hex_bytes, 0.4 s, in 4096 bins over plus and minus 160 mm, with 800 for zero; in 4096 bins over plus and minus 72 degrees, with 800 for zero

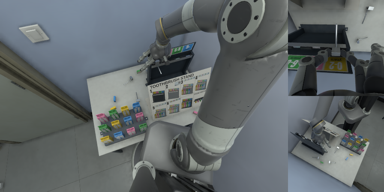R 85 610 539, -2 97 23, -96 4 -27, 23, tips 0 -25 176, 30 111 168, 0 21 178, -30 111 168. Base. Head 14 64. Camera 881, 0 90 43, 100 0 0

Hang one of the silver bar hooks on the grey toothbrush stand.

81F7FD858800800800F26800800800800800800800800800800800800800800800800800
